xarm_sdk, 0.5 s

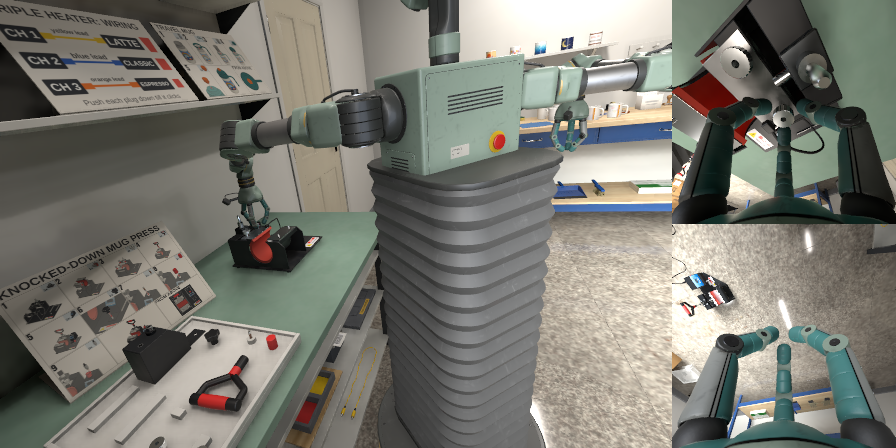R 105 -587 1095, 0 0 -100, 100 -6 0, 14, tips 0 -15 147, 13 8 146, -13 7 146. L 593 423 964, 0 0 -100, 77 64 0, 33, tips 0 25 146, 21 -12 147, -22 -12 146. Base. Camera -588 534 1372, 87 -32 -38, -39 -91 -15
right.set_servo_cartesian([105.0, -587.3, 1095.4, -179.9, 0.0, 86.6])
right.set_gripper_position(84)
right.move_thumb(0.0, -15.3, 146.9)
right.move_index(12.8, 7.5, 146.4)
right.move_middle(-12.9, 7.5, 146.4)
left.set_servo_cartesian([593.4, 423.5, 964.4, -179.9, 0.0, 129.9])
left.set_gripper_position(199)
left.move_thumb(0.0, 24.9, 146.2)
left.move_index(21.0, -12.1, 146.6)
left.move_middle(-21.6, -12.1, 146.4)
base.move(0.0, 0.0, 0.0)

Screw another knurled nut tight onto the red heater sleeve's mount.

right.set_servo_cartesian([105.4, -588.6, 1094.8, -179.9, 0.0, 86.7])
right.set_gripper_position(86)
right.move_thumb(0.0, -15.2, 146.9)
right.move_index(13.2, 8.1, 146.7)
right.move_middle(-13.3, 8.1, 146.7)
left.set_servo_cartesian([593.6, 422.2, 964.8, -180.0, 0.0, 204.2])
left.set_gripper_position(203)
left.move_index(20.4, -11.7, 145.9)
left.move_middle(-22.0, -12.8, 146.4)
base.move(0.2, -0.2, 0.0)
